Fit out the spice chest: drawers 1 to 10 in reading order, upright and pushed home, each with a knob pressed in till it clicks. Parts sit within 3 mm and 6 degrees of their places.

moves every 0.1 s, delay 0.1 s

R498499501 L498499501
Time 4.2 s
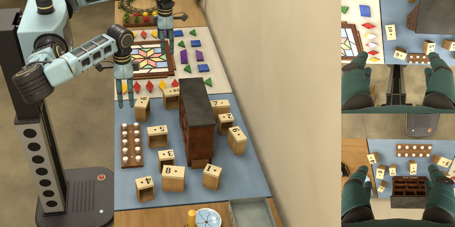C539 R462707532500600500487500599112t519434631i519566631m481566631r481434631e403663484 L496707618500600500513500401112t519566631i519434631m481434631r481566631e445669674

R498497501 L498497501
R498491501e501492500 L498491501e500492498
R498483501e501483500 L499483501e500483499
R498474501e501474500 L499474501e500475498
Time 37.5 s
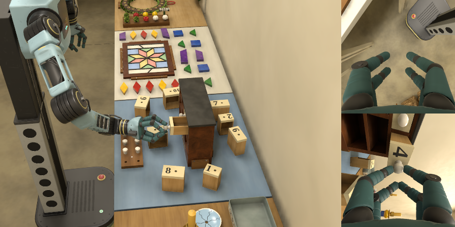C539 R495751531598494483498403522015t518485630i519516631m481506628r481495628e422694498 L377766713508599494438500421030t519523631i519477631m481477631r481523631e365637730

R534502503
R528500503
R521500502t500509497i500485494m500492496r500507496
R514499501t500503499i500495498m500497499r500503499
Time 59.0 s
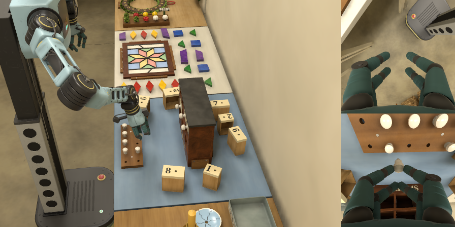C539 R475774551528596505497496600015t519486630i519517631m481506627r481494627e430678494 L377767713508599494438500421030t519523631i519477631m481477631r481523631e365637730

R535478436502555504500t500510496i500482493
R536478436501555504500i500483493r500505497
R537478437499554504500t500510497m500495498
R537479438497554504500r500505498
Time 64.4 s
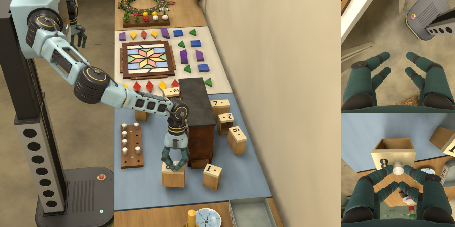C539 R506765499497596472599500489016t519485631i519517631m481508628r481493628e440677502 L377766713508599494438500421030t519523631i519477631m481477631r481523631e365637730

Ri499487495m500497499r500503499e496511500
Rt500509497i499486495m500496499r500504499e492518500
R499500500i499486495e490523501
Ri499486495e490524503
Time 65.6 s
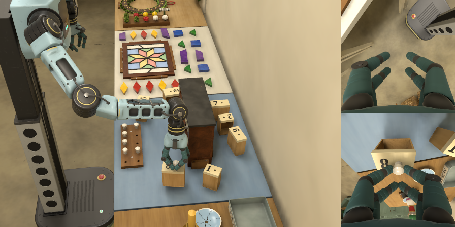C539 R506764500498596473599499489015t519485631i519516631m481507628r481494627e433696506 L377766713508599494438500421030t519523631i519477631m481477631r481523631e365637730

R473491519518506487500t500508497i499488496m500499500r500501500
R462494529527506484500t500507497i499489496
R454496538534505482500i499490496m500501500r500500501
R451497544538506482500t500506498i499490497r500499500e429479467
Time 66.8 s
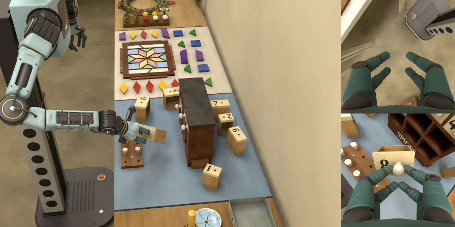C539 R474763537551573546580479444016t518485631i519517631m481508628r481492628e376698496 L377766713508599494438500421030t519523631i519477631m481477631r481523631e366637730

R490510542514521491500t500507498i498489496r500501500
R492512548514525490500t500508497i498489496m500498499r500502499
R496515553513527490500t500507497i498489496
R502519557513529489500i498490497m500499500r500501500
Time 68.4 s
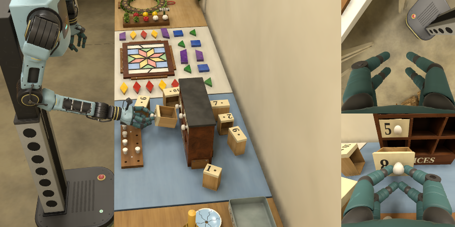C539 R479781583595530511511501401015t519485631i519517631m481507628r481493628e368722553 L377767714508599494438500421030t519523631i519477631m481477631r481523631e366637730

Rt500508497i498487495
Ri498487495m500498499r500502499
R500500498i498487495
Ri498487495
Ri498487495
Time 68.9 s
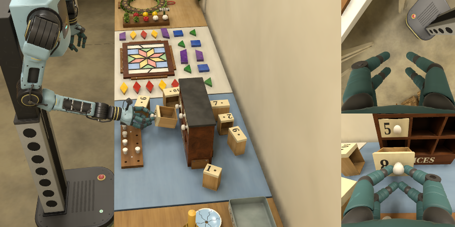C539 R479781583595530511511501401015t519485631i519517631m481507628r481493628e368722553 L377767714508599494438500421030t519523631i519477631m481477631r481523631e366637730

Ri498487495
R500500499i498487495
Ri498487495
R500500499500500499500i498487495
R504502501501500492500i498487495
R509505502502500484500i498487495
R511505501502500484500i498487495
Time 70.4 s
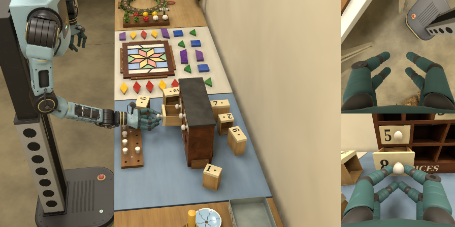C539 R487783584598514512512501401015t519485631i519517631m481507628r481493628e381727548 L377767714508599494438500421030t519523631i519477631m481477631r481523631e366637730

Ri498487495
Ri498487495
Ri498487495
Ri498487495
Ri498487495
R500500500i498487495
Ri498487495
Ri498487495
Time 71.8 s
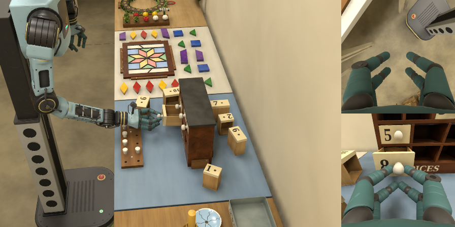C539 R487783584598514512512501401015t519485631i519517631m481507628r481493628e382727548 L377767714508599494438500421030t519523631i519477631m481477631r481523631e366637730

R527505502i498487495
R534506502i498487495
R536505503i498487495
R534503503i498487495
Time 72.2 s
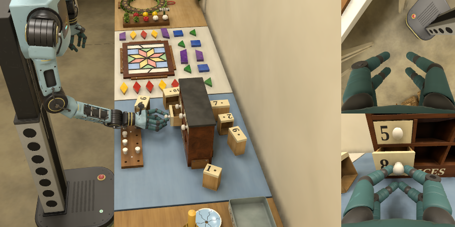C539 R497785585598513511511501401015t519485631i519517631m481507628r481493628e390728551 L377767714508599494438500421030t519523631i519477631m481477631r481523631e366637730

R527501502i498487495
R520499501t500505498i499492497m500499499r500501499
R512499501t500501500i500499500m500499500r500501500
R507500500t500498500i500502500m500502500r500498500
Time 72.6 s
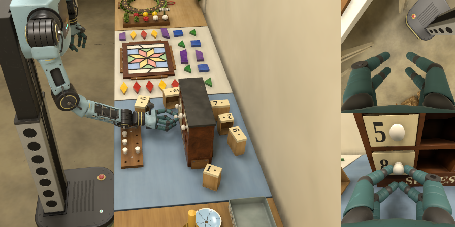C539 R506785586598513511511501401016t519485631i519517631m481507628r481493628e400727553 L377767714508599494438500421030t519523631i519477631m481477631r481523631e366637730

Rt500496500i500504500m500504500r500496500
R501500499t500492500i500507500m500510501r500489501
R500500499i500507500m500512502r500488502
Ri500503500m500510502r500489502
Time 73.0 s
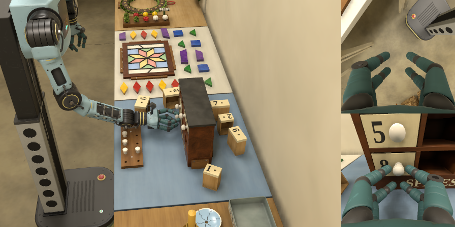C539 R507786586598514511511501401028t519479631i519522631m481513629r481486629e403727554 L377767714508599494438500421030t519523631i519477631m481477631r481523631e366637730

Rt500499500m500507502r500493502
R497500499i500499500m500505501
R492501498m500503501r500497501
R486502497
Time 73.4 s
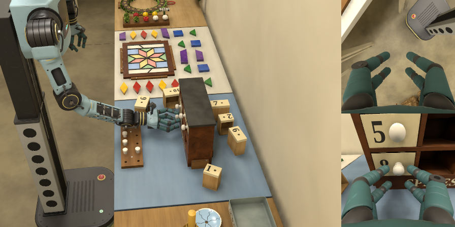C539 R507786586598514511511501401032t519476631i519524631m481522630r481478631e403727554 L377767714508599494438500421030t519523631i519477631m481477631r481523631e366637730

R480502497
R478502497499499500500
R482499496496495502500
R488494495494489503500
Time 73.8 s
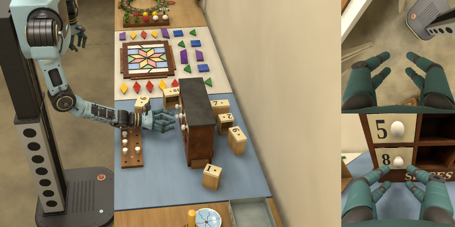C539 R501787586598514512512501401031t519476631i519524631m481523631r481477631e397728553 L377767714508599494438500421030t519523631i519477631m481477631r481523631e366637730

R494488493494481503500
R496484491496472504500
R495482488496466505500
R492482485495463507500
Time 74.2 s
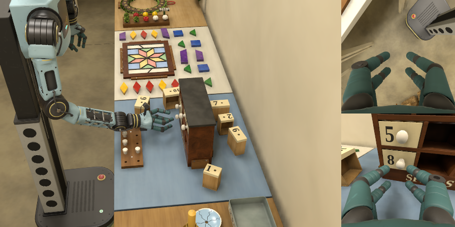C539 R498782584592520533535495406031t519476631i519524631m481523631r481477631e393727540 L377767714508599493438500421030t519523631i519477631m481477631r481523631e366637730

R488484481490462509500
R484486476484463510500
R480489471476466510500
R475491468470470509500
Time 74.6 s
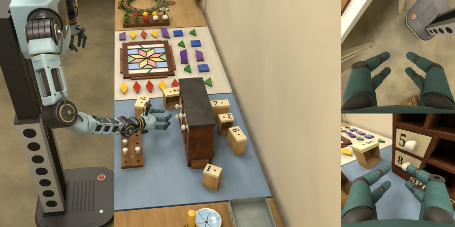C539 R494777580567534565572490431031t519476631i519524631m481523631r481477631e407713510 L377766713508599494438500421030t519523631i519477631m481477631r481523631e366637730

R472493467465476507500
R470495468462481505500
R468496471461485504500
R466497474460488504500
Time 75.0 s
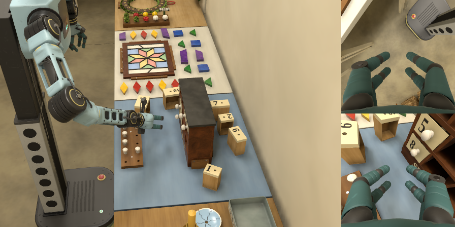C539 R484775570545566560589474462031t519476631i519524631m481523631r481477631e421691495 L377767713508599494438500421030t519523631i519477631m481477631r481523631e366637730

R465499477461490505500
R465500480461492507500
R466501483462493509500
R465502485463494511500
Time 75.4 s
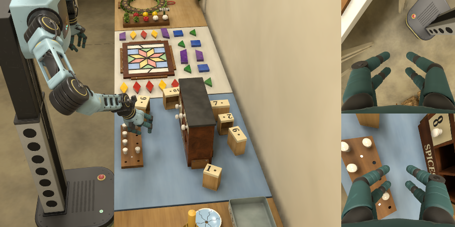C539 R472776561536589528593467486031t519476631i519524631m481523631r481477631e425680492 L377767713508599494438500421030t519523631i519477631m481477631r481523631e366637730

R464504486463495515500
R464506488464496517500e530515527
R466509491468496519500
R473510493474496518500
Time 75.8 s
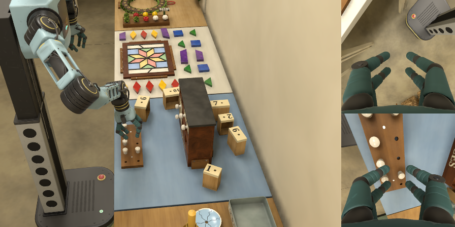C539 R459778556519598490598481503031t519476631i519524631m481523631r481477631e431683497 L377766713508599494438500421030t519523631i519477631m481477631r481523631e366637730

R482511496483495515500
R490510498490495510500
hold
hold
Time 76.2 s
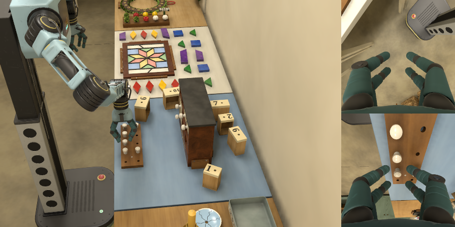C539 R453782554504596471599499511031t519476631i519524631m481523631r481477631e438688506 L377767714508599494438500421030t519523631i519477631m481477631r481523631e366637730

hold
hold
R500508501500500501500
R500516502
R500519502
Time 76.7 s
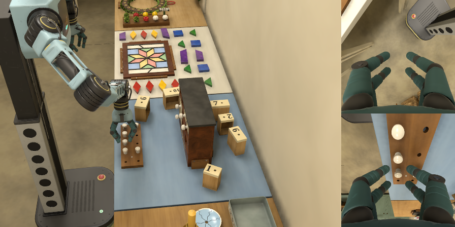C539 R453783554504595471599500511031t519476631i519524631m481523631r481477631e439689507 L377767713508599494438500421030t519523631i519477631m481477631r481523631e366637730

R499516500t500505500i500495500m500495500r500505500
R499510499
R499506499t500506500i500495500m500495500r500505500
Rt500506500i500495500m500495500r500505500
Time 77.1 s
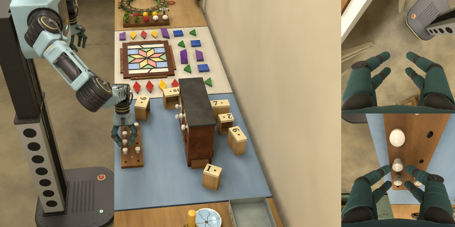C539 R453788555503595470599501511024t519480631i519521631m481520631r481480631e439692510 L377767714508599494438500421030t519523631i519477631m481477631r481523631e366637730

Ri500495500m500495500r500505500
Rt500506498i500491497m500492497r500509497
Rt500515493i500477489m500479490r500522489
R499500499500501500500t500521489i500468482m500472484r500528483
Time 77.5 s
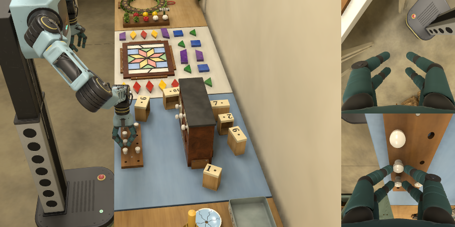C539 R453789555503596470599501511017t519484632i519517631m481514630r481486631e439692510 L377767713508599494438500421030t519523631i519477631m481477631r481523631e366637730

R499500499t500517492i500473486m500482490r500518490
Rt500515494i500476489m500488494r500512495
R499499499t500508498i500485495m500497500r500503500
R499494499t500506498i500488496m500500501r500500501
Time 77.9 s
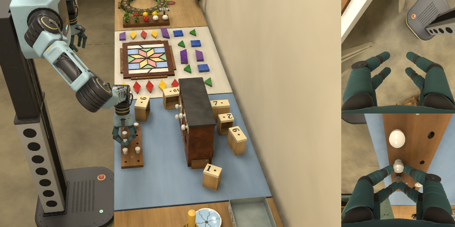C539 R453789555502595470599501511014t519486630i519517631m481506627r481495627e439693510 L377767713508599494438500421030t519523631i519477631m481477631r481523631e366637730

R499488499i500489496
R499480500t500506498i500490497m500500499r500499500
R500476500500498500500t500505498i500491497m500501500r500499500
R503475502501487501500r500499500e504484493
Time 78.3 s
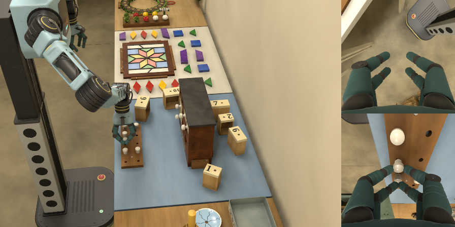C539 R453786555503596471599501511016t519485631i519517631m481507628r481493628e439691509 L377767713508599494438500421030t519523631i519477631m481477631r481523631e366637730

R507476505502474504500t500506498i500489496r500501500
R513478511505461508500t500505499i500490497r500499500
R518479518508454511500t500507498i500488496m500498499r500502499
R523481526511450511500t500509497i500486495m500496498r500504498
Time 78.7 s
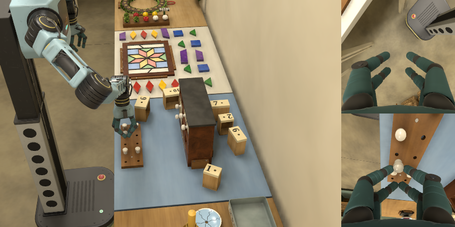C539 R455777557506596474593504535016t519485631i519517631m481508628r481492628e441685506 L377767713508599494438500421030t519523631i519477631m481477631r481523631e366637730

R525483533513449511500i500486495m500495498r500505498
R527484540515448509500t500510496i500485494m500495498r500505498e516487512
R528485546516447507500i500484494m500494498r500505498
R530485553517446503500
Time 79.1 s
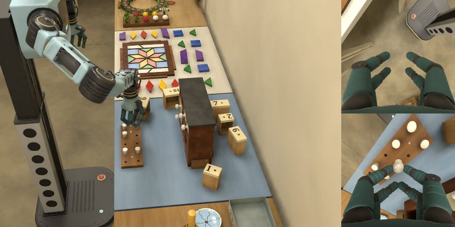C539 R464771568503600491556506583016t519485631i519517631m481507628r481494628e444681508 L377767713508599494438500421030t519523631i519477631m481477631r481523631e366637730

R531485558517446499500m500495498
R533484562516446495500
R534485565515446492500
R536486566513446489500e520500543
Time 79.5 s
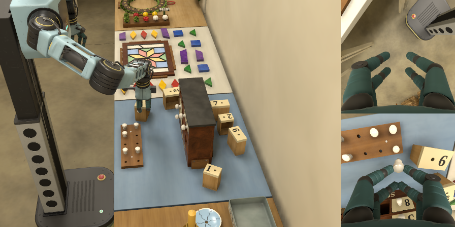C539 R475766588500599512495488599015t519485631i519517631m481506628r481494628e451679517 L377767713508599494438500421030t519523631i519477631m481477631r481523631e366637730

R536487566511447486500t500509497i500485494m500497498r500504498e518501547
R535489564509448484500e515502551
R534492560507449483500t500508497e511504553
R532495554504451483500
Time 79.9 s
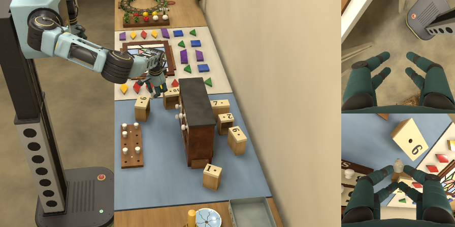C539 R487762611501597526435481574015t519485631i519517631m481507628r481494628e458679533 L377767714508599494438500421030t519523631i519477631m481477631r481523631e366637730

R529499548501454484500t500509497i500484494m500495498
R523503538500459486500t500510497i500483493r500505498
R516506528499465489500m500494498
R509507516499475493500
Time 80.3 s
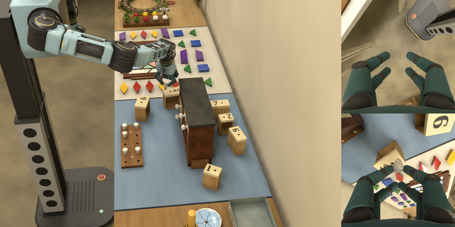C539 R498761629502595530404494527015t519485631i519517631m481506628r481494628e459682552 L377767714508599494438500421030t519523631i519477631m481477631r481523631e366637730

R504507507499484496500t500509497i500484494m500496498r500504498
R500505501500492498500t500508497i500486495m500498499r500503499
Rt500505499i500491497m500502501r500498501
Rt500503499i500494498m500505502r500496502
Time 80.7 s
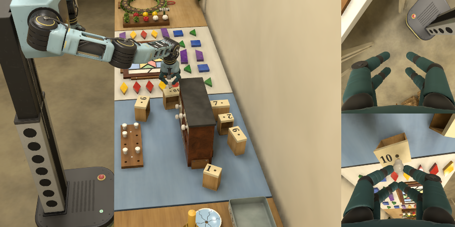C539 R501764634501596530400500503015t519485631i519517631m481506628r481494628e457684560 L377767714508599494438500421030t519523631i519477631m481477631r481523631e365637730

hold
Rm500503501
R500500499m500501500
R500504499
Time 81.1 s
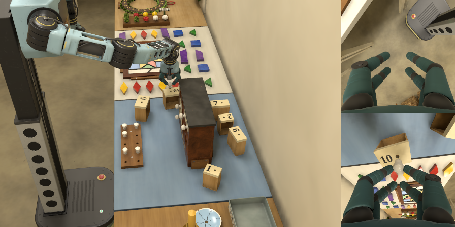C539 R501764634501595530400500502017t519484631i519517631m481511630r481490630e457684560 L377767714508599494438500421030t519523631i519477631m481477631r481523631e366637730

R501508500499499499500
R501510500
R500510500
R499510499
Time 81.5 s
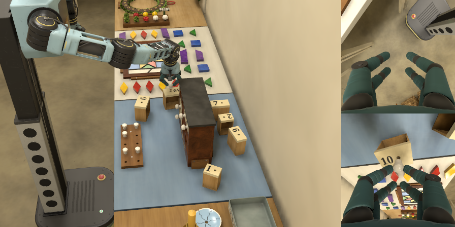C539 R501766634501596529400501501017t519484631i519517631m481511629r481490630e456685562 L377767714508599494438500421030t519523631i519477631m481477631r481523631e366637730

R499509498i500493498
R499506499
hold
hold
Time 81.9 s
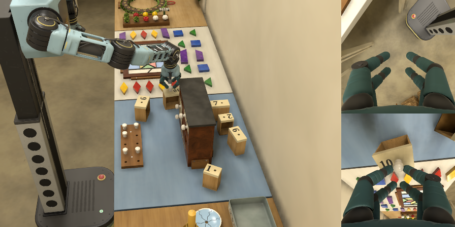C539 R501769634501596529400501501017t519484631i519517631m481511629r481490630e455687564 L377767714508599494438500421030t519523631i519477631m481477631r481523631e366637730

hold
hold
hold
R498499498
R498498498
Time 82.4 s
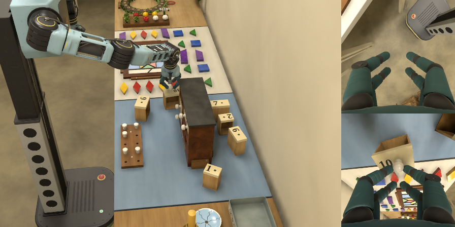C539 R501770634502596529400501501017t519484631i519517631m481511629r481490630e455687564 L377767714508599494438500421030t519523631i519477631m481477631r481523631e366637730

hold
hold
hold
R499504499
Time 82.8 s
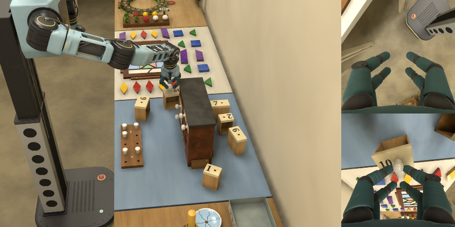C539 R501769634502596529400501501017t519484631i519517631m481511629r481490630e455687563 L377767714508599494438500421030t519523631i519477631m481477631r481523631e366637730

R499508499500500501500
R498510499
R498510499t500505498i500492497m500499499r500501499
R499508499t500506498i500491497m500497499r500503499
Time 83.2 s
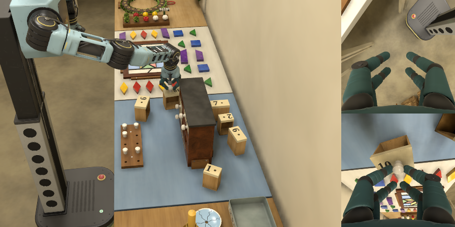C539 R501772634501596529400500501016t519484631i519516631m481511629r481490630e454688565 L377767714508599494438500421030t519523631i519477631m481477631r481523631e366637730

R499507498t500508497i500489496m500495498r500505497
Rt500508498i500489496m500493498r500507497
R499501498t500506498m500495498r500504498
R499495498i500489496m500495498r500504498
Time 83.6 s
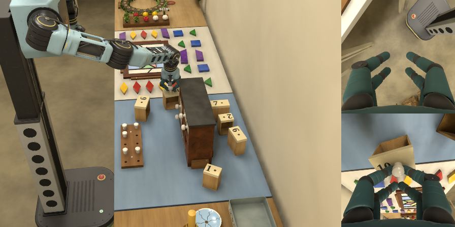C539 R501773634501596529400501501009t519488630i519513630m481507628r481494628e453689567 L377767714508599494438500421030t519523631i519477631m481477631r481523631e366637730

R499488499i500490496m500497498
R499479499t500504499i500492497m500498499r500502499e509487487
R499474498t500502500i500495499m500502501r500498501e510484486
R498479498t500503499i500495498m500501500r500499500
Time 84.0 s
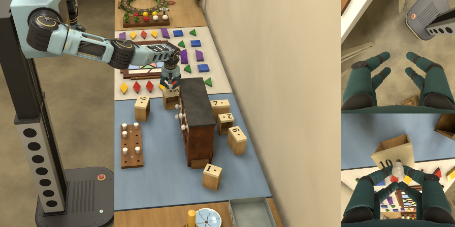C539 R501769634501596529400501501009t519487630i519513630m481507628r481494628e455687564 L377767714508599494438500421030t519523631i519477631m481477631r481523631e366637730

Rt500504499i500494498m500499500
Ri500495498m500500501r500500501
Ri500495499
Rt500503500i500496499r500499501
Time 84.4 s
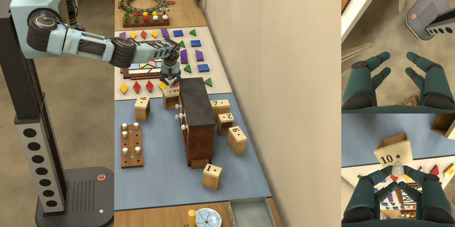C539 R501765634501596529400500501010t519487631i519513630m481508629r481492629e457684561 L377767714508599494438500421030t519523631i519477631m481477631r481523631e366637730

R499500499t500501500i500498500m500503501r500497501
R499506499498499499500
R499513500496498499500i500499500m500504501r500497501
R499514500t500501500r500497501
